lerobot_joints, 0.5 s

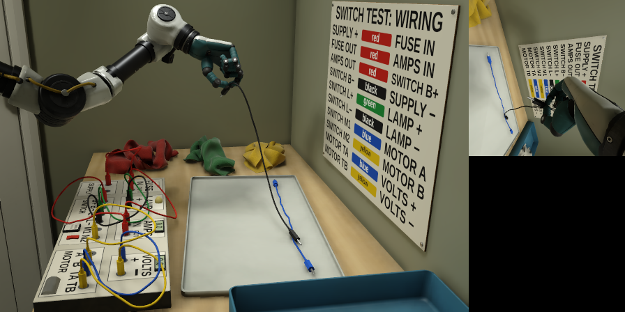R joints 46 39 68 -21 -84 1, 475 -683 296, -39 -57 -72, 77 -63 8, 0, tips 17 37 106, 19 52 108, 7 44 69, -10 41 61, -21 40 55. Torso joints 348. Base. Camera -571 -1143 503, 87 38 -31, 40 -92 0
{"j1.pos": 45.7, "j2.pos": 38.8, "j3.pos": 68.2, "j4.pos": -20.5, "j5.pos": -83.9, "j6.pos": 1.2, "grip.pos": 0, "thumb_x.pos": 16.6, "thumb_y.pos": 37.1, "thumb_z.pos": 106.0, "index_x.pos": 19.0, "index_y.pos": 52.4, "index_z.pos": 108.0, "middle_x.pos": 6.6, "middle_y.pos": 43.9, "middle_z.pos": 68.5, "ring_x.pos": -9.6, "ring_y.pos": 41.3, "ring_z.pos": 60.8, "little_x.pos": -21.2, "little_y.pos": 40.0, "little_z.pos": 55.2, "t1.pos": 347.6, "forward.pos": 0.0, "left.pos": 0.0, "turn_left.pos": 0.0}

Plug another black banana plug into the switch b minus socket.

{"j1.pos": 60.1, "j2.pos": 27.3, "j3.pos": 59.5, "j4.pos": -40.0, "j5.pos": -79.4, "j6.pos": -18.6, "grip.pos": 0, "thumb_x.pos": 17.4, "thumb_y.pos": 41.6, "thumb_z.pos": 103.9, "index_x.pos": 19.8, "index_y.pos": 48.1, "index_z.pos": 105.5, "middle_x.pos": 6.5, "middle_y.pos": 44.0, "middle_z.pos": 68.9, "ring_x.pos": -9.7, "ring_y.pos": 41.3, "ring_z.pos": 60.9, "little_x.pos": -20.9, "little_y.pos": 40.1, "little_z.pos": 55.4, "t1.pos": 347.6, "forward.pos": -0.1, "left.pos": 0.0, "turn_left.pos": 0.0}
